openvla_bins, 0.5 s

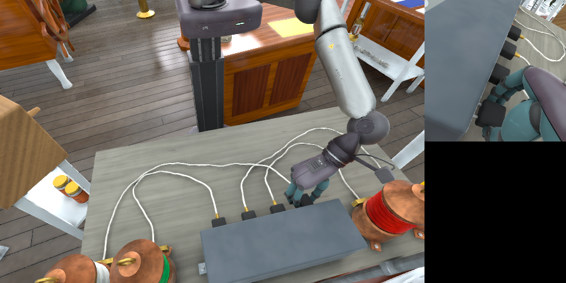R 246 160 577, 7 78 62, -98 17 -10, 30, tips 11 23 125, 23 67 126, 7 68 127, -10 43 56, -22 42 51. Base. Camera 1477, -4 -62 -78

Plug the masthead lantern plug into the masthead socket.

142 137 118 128 128 128 39 129 134 123 127 123 126 128 124 125 128 128 128 128 128 128 128 128 128
